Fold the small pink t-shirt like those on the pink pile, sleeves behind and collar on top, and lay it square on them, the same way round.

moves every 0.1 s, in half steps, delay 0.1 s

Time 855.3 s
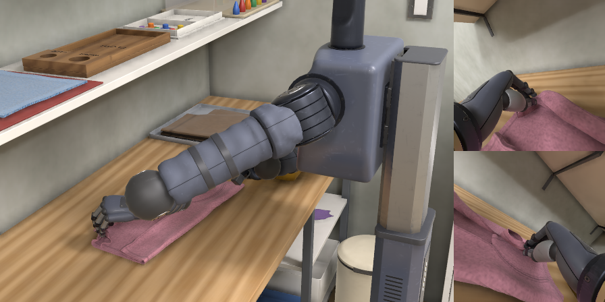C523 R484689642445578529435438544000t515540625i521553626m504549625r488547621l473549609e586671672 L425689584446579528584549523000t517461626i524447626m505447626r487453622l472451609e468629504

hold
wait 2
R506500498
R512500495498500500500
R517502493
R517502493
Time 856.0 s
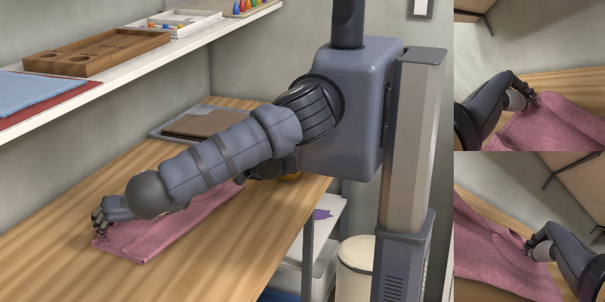C523 R485689641445579528435439544000t515540625i521553626m504549625r488547621l473549609e587671672 L424689584446579528584549523000t517461626i524447626m505447626r487453622l472451609e468629504

hold
R504500498
hold
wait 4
L502498498498502500500t500477491i496514495m500506497r500499500l500499500
Lt499490495i497504498m499498499r499491501l499493501
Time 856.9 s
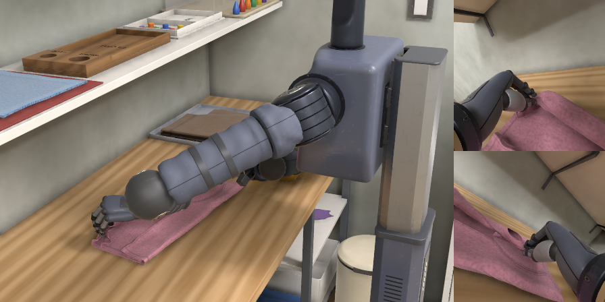C523 R487689640445579528435439544000t515540625i521553626m504549625r488547621l473549609e589671672 L425689584446579528584549523000t517461626i524447627m504447626r487453622l472451609e468629504

L500496498498502498500t498508498i497489499m500488499r499484501l498482501
L500496496496502496500t499517499i498481499m500482500r500477500l500477500
L502496496496502496500t499520500i498480499m500486500
L502496498496502496500t500512500i499489500m500492500r501491499
L502496496494502496500t500504500i500497500l501497499
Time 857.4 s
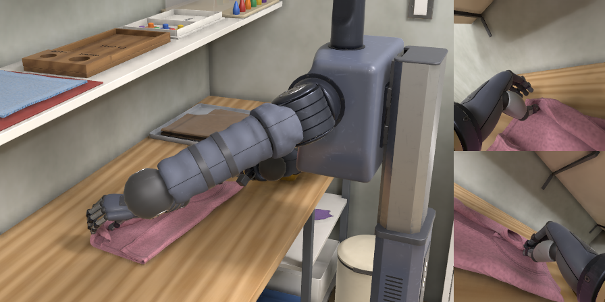C523 R487689640445579528435439544000t515540625i521553626m504549625r488547621l473549609e589671672 L425688583448581527586548520034t515478624i521428625m504430625r487428622l471427610e468627502

L502496496496502496500
L500496498496502496500t500499500e496488498
L500496498e496488500
hold
hold
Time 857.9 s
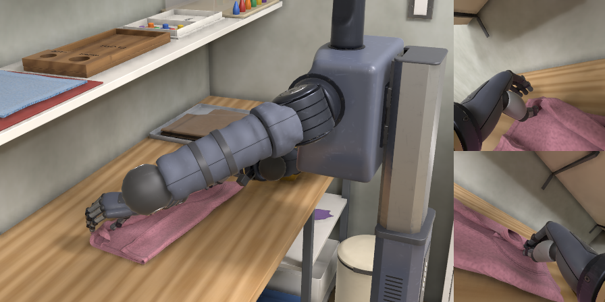C523 R487689640445579528435439544000t515540625i521553626m504549625r488547621l473549609e589671672 L425687582451584525587546517036t515479624i521427625m504428625r487427622l472426609e468625502

hold
L500496498498502498500
L498490494494504494500
L497484492491508489500
L497482492489510487500
L495478490485510485500
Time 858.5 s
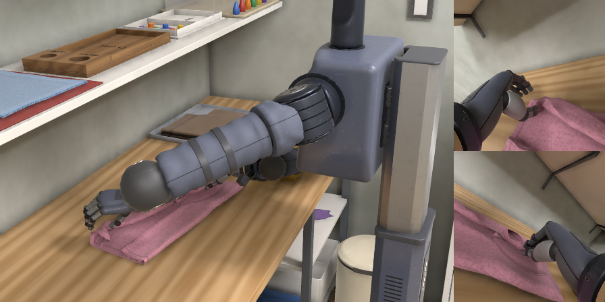C523 R487689640445579528435439544000t515540625i521553626m504549625r488547621l473549609e589671672 L425685581457587523590541511036t515479624i521427625m504428625r487427622l472426609e467622499

L495478492483512481500
L492480495483516479500
L490482501483516479500
L484484503485516479500e492460503
L479486507485518479500e492464505
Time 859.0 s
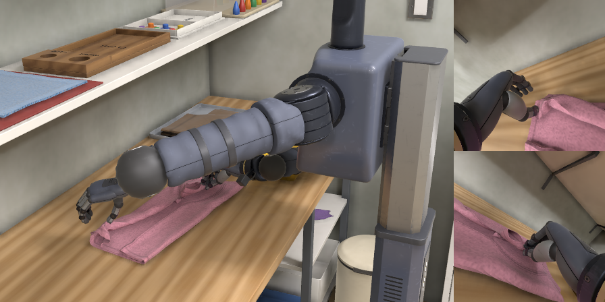C523 R487689640445579528435439544000t515540625i521553626m504549625r488547621l473549609e589671672 L424681579476596513597525494036t515479624i521427625m504428625r487427622l472426609e467613496

L475488508485518479500e491470511
L473488512487518479500e489470519
L475492512487514483500e488478523
L477494512489512485500e490486521
L481496511493510489500e493488518
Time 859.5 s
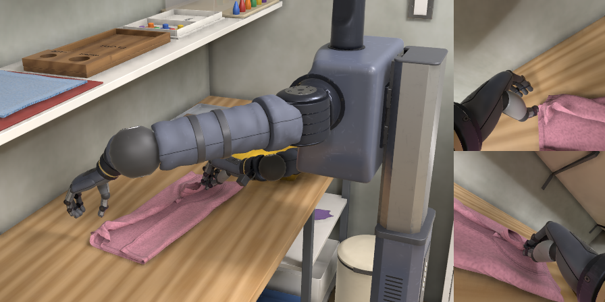C523 R487689640445579528435439544000t515540625i521553626m504549625r488547621l473549609e589671672 L418678581495600503597506478036t515479624i521427625m504428625r487427622l472426609e464605499

L485498507494506494500
L494500504498504496500
hold
L500498500500500500500
hold
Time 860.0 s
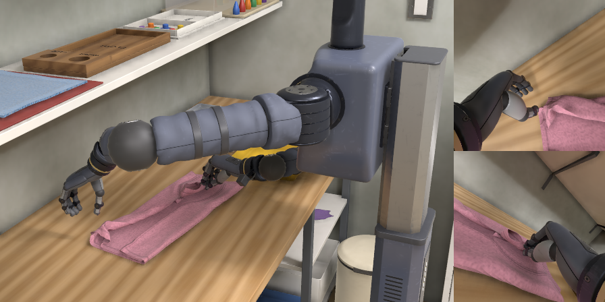C523 R487689640445579528435439544000t515540625i521553626m504549625r488547621l473549609e589671672 L416678583500600500596500473036t515479624i521427625m504428625r487427622l472426609e463603502

Lt500496500i500504500m500504500r500504500l500505500
L500500504500504500500t500488500i500512500m500512500r500512500l500513500
L501500510500508500500i500512500m500512500r500512500
L501502518500512500500t500499500i500502500m500501500r500506500l501505500
L502502524500518500500t500493498i500504499m500502499r500503500l501502500
